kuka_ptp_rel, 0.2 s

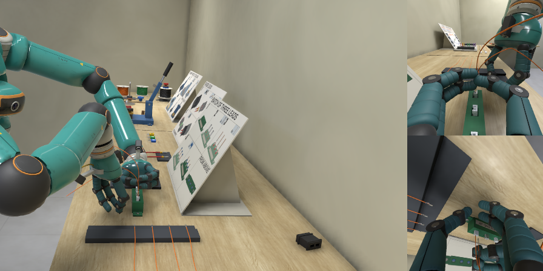R joints 58 44 -51 121 51 -89 -53, 419 -80 32, 23 19 -96, -62 78 0, 10, tips 0 -14 145, 12 14 146, -12 13 146. L joints 83 44 -108 79 43 51 115, 477 -32 73, 2 -100 -1, -100 -2 -3, 0, tips 0 6 129, 12 -5 131, -12 -4 131. Torso joints 451. Base. Camera 421 -1020 435, 21 95 -22, 98 -19 9

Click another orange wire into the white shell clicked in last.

R: GRIP(10.9)
L: SET_middle({middle_x 0.0, middle_y 1.0, middle_z -1.0})
